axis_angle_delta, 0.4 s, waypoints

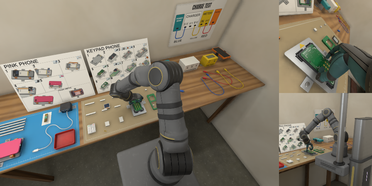R 444 6 24, 1 0 -100, 3 -100 0, 18, tips 14 17 90, 14 60 91, 6 36 62. Base. Camera 11 134 692, 59 -21 -78, -33 -94 0

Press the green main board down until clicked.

position: -0.1 -0.1 -0.9; gripper: 1.6; thumb: 0.0 0.0 0.0; index: 0.0 -0.2 0.0; middle: 0.0 0.0 -0.1
